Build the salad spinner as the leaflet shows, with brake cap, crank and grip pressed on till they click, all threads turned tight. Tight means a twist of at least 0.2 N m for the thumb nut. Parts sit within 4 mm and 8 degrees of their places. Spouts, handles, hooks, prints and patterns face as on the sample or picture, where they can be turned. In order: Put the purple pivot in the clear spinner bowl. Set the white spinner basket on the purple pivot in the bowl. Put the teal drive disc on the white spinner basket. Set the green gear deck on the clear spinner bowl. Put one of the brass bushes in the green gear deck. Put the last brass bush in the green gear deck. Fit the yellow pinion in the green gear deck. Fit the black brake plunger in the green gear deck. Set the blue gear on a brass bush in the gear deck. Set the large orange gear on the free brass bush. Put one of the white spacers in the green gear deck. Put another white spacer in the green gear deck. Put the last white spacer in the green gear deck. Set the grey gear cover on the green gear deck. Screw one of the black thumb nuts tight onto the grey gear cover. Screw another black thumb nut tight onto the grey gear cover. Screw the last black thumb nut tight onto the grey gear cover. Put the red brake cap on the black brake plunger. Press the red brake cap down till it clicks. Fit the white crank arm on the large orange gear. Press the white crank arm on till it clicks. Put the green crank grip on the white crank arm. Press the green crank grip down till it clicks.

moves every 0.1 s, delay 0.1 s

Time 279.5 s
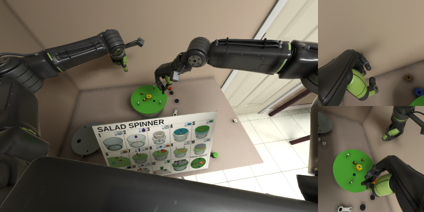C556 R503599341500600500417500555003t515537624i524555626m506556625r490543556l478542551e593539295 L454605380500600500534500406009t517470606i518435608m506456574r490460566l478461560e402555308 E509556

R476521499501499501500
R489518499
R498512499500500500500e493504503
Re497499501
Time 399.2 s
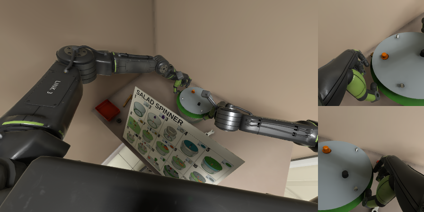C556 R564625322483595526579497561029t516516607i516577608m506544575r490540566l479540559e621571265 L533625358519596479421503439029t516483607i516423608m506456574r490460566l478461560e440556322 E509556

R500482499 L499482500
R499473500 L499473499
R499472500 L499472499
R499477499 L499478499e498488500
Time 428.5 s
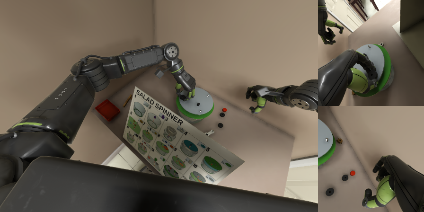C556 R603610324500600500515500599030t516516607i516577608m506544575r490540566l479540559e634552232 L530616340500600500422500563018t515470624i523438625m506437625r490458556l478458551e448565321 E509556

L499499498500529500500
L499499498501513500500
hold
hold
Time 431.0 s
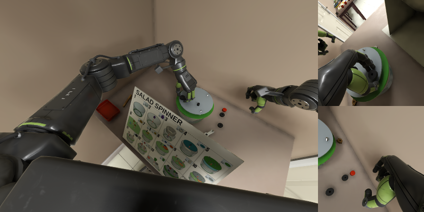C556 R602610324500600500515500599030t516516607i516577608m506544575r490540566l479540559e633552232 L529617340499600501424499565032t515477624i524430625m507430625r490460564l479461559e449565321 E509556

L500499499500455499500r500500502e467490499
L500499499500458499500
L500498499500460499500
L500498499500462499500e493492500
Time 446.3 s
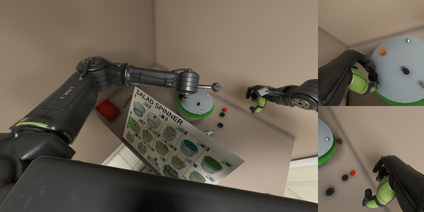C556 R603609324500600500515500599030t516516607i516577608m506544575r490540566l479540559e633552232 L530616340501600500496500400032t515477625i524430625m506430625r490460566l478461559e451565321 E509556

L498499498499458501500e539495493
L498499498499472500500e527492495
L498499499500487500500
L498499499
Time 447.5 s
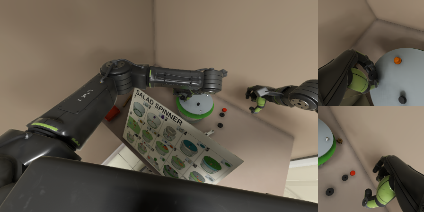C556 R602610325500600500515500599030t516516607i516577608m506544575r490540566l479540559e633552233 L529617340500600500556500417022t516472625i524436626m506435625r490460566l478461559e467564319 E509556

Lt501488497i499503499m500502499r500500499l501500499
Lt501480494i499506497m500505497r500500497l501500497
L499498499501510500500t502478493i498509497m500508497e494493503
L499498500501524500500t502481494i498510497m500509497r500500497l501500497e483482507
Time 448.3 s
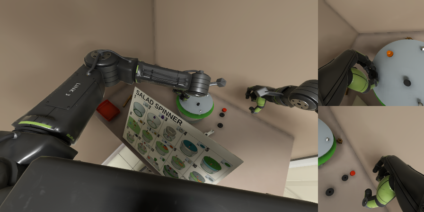C556 R602610325500600500515500599030t516516607i516577608m506544575r490540566l479540559e633552233 L529617340500600500509500400018t517469624i524436625m506436625r490460561l479460555e455557322 E509556

L500498499500553500500r500499497l500499498
L500499500500553500500l500499498
L499499500500548499500e473492498
L499499500500541499500r500499499l500499499
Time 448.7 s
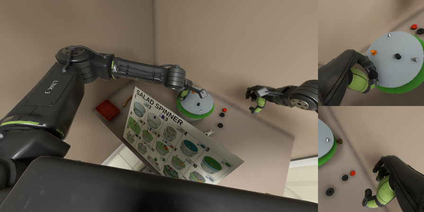C556 R603610324500600500515500599030t516516607i516577608m506544575r490540566l479540559e634552232 L530617340499600500436499423018t516470624i523437625m506436625r490459558l479460552e438555322 E509556

L499499500500537500500
L500499500500536500500
L500499500500535499500r499499499
L500499500500534499500
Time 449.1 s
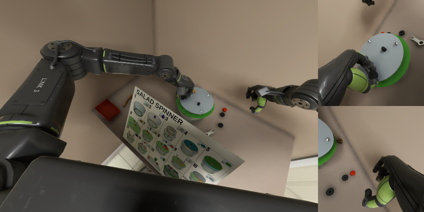C556 R603609324500600500515500599030t516516607i516577608m506544575r490540566l479540559e634552232 L530616340499600500404499471018t516470624i523437625m506436625r490459557l478459551e433552322 E509556

L499499499500536500500e513532499
L499499498500541500500e522537498
L499500498500545500500
L499500498500548500500
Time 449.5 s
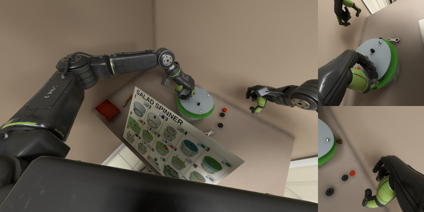C556 R603609324500600500515500599030t516516607i516577608m506544575r490540566l479540559e634552232 L530616340500600500403500524018t516470624i523437625m506436625r490458556l478459551e438563321 E509556

L499500498500550500500
L499500498500546500500
L499499498501535500500
L499499498501519501500t499480493i499509497r500499499
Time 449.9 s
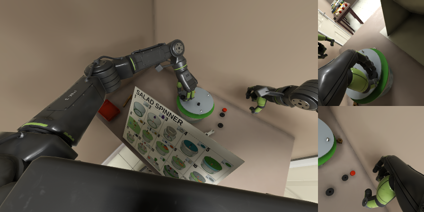C556 R603610324500600500515500599030t516516607i516577608m506544575r490540566l479540559e633552232 L530616340501600499441501581018t517470624i523437625m506437625r490458556l478459551e457565320 E509556

hold
hold
hold
Lt499487496i499506498m500505498
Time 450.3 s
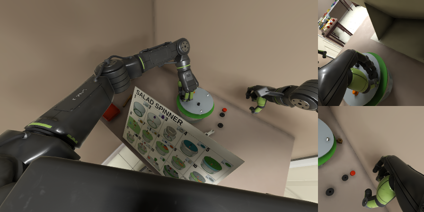C556 R603610324500600500515500599030t516516607i516577608m506544575r490540566l479540559e633552232 L530616340501600499455501590018t516470624i524437625m506437625r490457556l478459551e463564319 E509556

Lt500497500i500501500m500501500
Lt500501500i500498500m500498500
Lt500503500i500496500m500496500
Lt500505500i500494500m500494500r500501501l500500501
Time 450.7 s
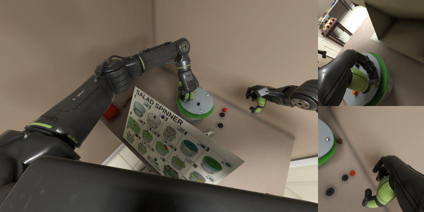C556 R603610324500600500515500599030t516516607i516577608m506544575r490540566l479540559e633552232 L530616340500600499455501589021t517472625i524436625m506436625r490457556l478459551e463564319 E509556

Lt499505499r500502504
Lt499503500l501502505
Lt499500500r500501507l500501503
L498499499500496500500l501502504
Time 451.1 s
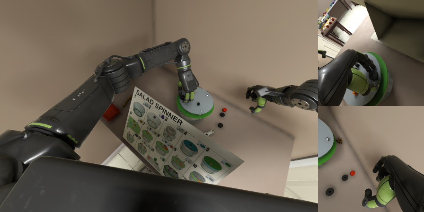C556 R603610324500600500515500599030t516516607i516577608m506544575r490540566l479540559e633552232 L530616340500600500455500589032t516477624i524430625m507430625r490459559l478459553e463564319 E509556

L498499499501482500500i499500500r500500504l501502503e480502505
L498499500501468500500r500500502l501501503
L498499500500456499500r500500502
L499499500500451499500e451501501
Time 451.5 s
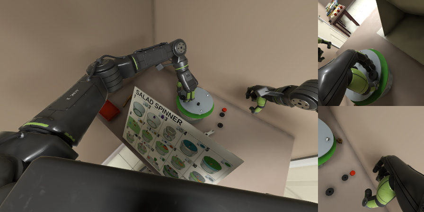C556 R602610324500600500515500599030t516516607i516577608m506544575r490540566l479540559e633552232 L530616340499600500435499576031t515476625i524430625m507430625r490460565l479462558e454565321 E509556

L499499499500452499500l500500501
L500499499500455499500
L500499499500459499500
L500499499500461499500
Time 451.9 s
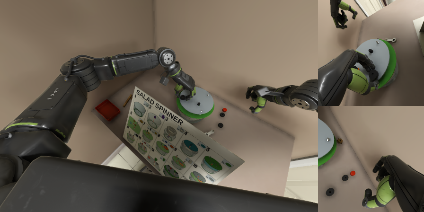C556 R603609324500600500515500599030t516516607i516577608m506544575r490540566l479540559e634552232 L530617340499600500401499516031t515476625i523431625m507430625r490460566l479461559e437564321 E509556

L499499499500462499500
L499499499500462499500
L499498499500461499500
L499498500500459500500
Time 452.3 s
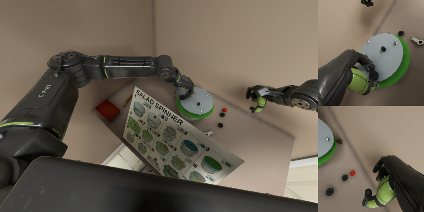C556 R603609324500600500515500599030t516516607i516577608m506544575r490540566l479540559e634552232 L530617340500600500408500460031t515476625i523430625m507430625r490460566l479462559e432560321 E509556

L500499500500454500500
L500499500500449499500
L500499500500447499500
L499499499500447500500e546509498
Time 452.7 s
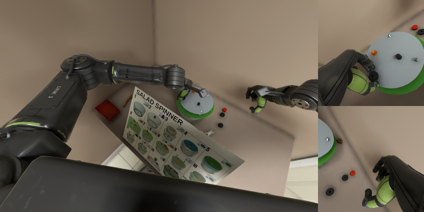C556 R603609324500600500515500599030t516516607i516577608m506544575r490540566l479540559e634552232 L530617340500600500452500412031t515476625i523430625m507430625r490460566l479461559e441563322 E509556

L498499499500447500500
L498499499500449500500e547504493
L498500498499455501500e541492494
L499499498499466501500
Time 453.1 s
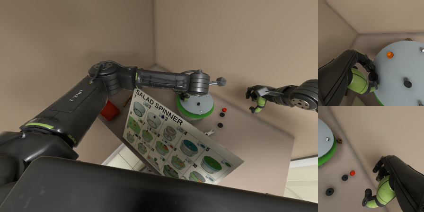C556 R603610325500600500515500599030t516516607i516577608m506544575r490540566l479540559e633552233 L530617340501600500527500404031t515476625i523430625m507430625r490460566l479461559e459567320 E509556

L499499499500483501500e517497496
L498499499500495500500
hold
hold
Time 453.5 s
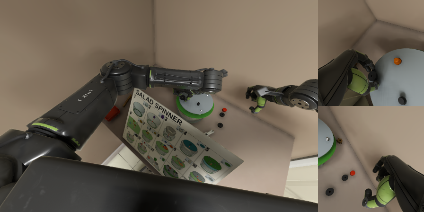C556 R602610325500600500515500599030t516516607i516577608m506544575r490540566l479540559e633552233 L530617340500600500555500417031t515476625i523430625m507430625r490460566l479461559e467565319 E509556

L499499498t500494500i500505500m500505500
L499498497
Lt500494500i500505500m500505500
Lt500501500i500505500m500505500
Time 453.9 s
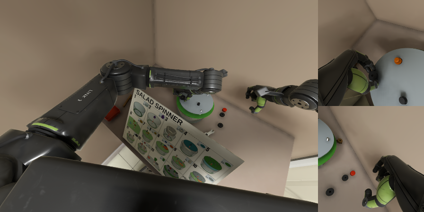C556 R602610325500600500515500599030t516516607i516577608m506544575r490540566l479540559e633552233 L530616340500600500555500417024t515473625i523434625m507434625r490460566l479461559e467565319 E509556

Li500501500m500505500
Lt500494498i500502499m500501499
Lt501485496i499506498m499504497r500500498l500499499
L499499499500503500500t501482496i499507498m499506497r500500497l501500497
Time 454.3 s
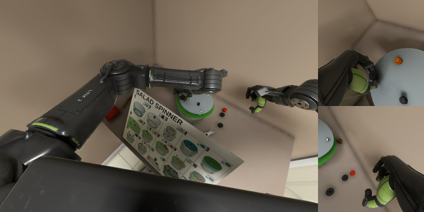C556 R602610324500600500515500599030t516516607i516577608m506544575r490540566l479540559e633552232 L529616340500600500555500417021t515473625i524436626m507437626r490460566l479461559e467565319 E509556

L499499499500515500500t501485496i499508498r500500497l501499497e490488505
L499498500500529500500r500500497e479480508
L499499500500542500500r500500497l501499498
L499499500500549500500i499509497r500500497l500500498
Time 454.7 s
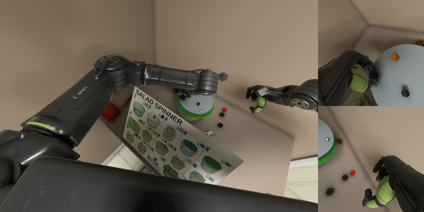C556 R602610325500600500515500599030t516516607i516577608m506544575r490540566l479540559e633552233 L529617340500600500536500407018t516470624i524436626m506437625r490460563l479460556e462560321 E509556

L499499499500551500500t500485495m500507497r500500497l500500498
L499499499500552500500t500483495i498510497m500508497r500499497l500500498
L499499499500552500500t501481494i498511497l500499498
L499499499500551500500r500499498l500499498e466493498
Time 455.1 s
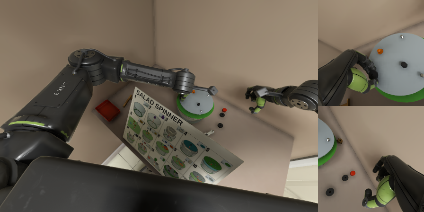C556 R603610324500600500515500599030t516516607i516577608m506544575r490540566l479540559e633552233 L530617340499600500463499407018t516470624i524436625m506437625r490459559l479460553e444558322 E509556

Re500502501 L499499499500546500500r500499498
L499499499500541500500l500499499
L499499499500538500500
L500499500500536499500r499499499
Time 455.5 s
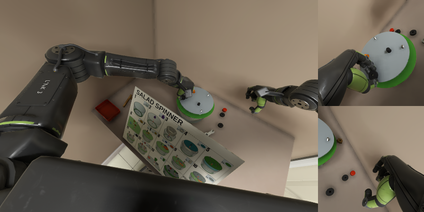C556 R603610324500600500515500599030t516516607i516577608m506544575r490540566l479540559e634552232 L530616340499600500412499452018t516470624i524437625m506438625r490458557l478459551e434554322 E509556

L500499500500535499500
L500499499500536500500
L499499499500539501500e519530499
L499500498500543500500
